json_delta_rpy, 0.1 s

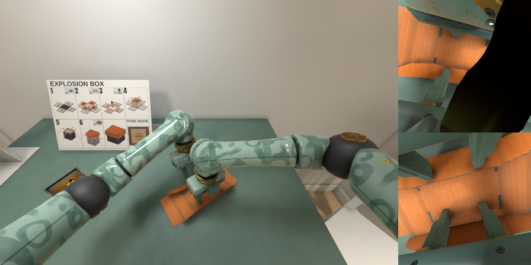R 430 -25 814, 0 0 -100, 55 -83 0, 45. L 492 14 831, -29 -19 -94, -56 83 1, 45. Base. Camera 170 -1 1326, 75 -1 -66, -1 -100 0

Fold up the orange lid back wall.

{"left": {"position": {"x": 5.9, "y": 3.8, "z": 1.3}, "rotation": {"roll": 1.9, "pitch": -2.8, "yaw": 0.0}}}
